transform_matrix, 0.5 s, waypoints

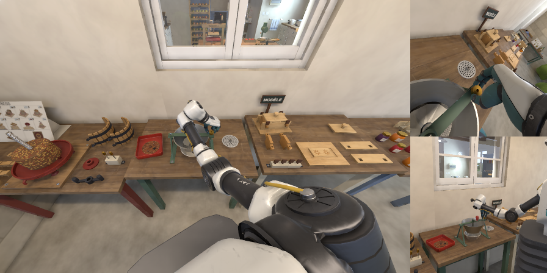R 551 -353 190, 0 0 -100, -8 -100 0, 21, tips 16 27 124, 24 62 125, 6 64 125, -10 43 55, -22 42 50. Base. Head -29 47. Camera 61 -39 760, 60 -33 -73, -48 -87 0
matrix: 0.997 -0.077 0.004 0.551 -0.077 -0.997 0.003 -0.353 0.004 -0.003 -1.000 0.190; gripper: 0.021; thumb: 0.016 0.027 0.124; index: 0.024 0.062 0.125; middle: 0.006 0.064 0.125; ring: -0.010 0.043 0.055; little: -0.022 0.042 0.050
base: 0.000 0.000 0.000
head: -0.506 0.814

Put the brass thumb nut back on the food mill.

matrix: 0.830 -0.558 0.007 0.550 -0.558 -0.830 0.000 -0.355 0.006 -0.004 -1.000 0.188; gripper: 0.006; thumb: 0.018 0.052 0.116; index: 0.022 0.051 0.122; middle: 0.006 0.052 0.120; little: -0.021 0.042 0.050
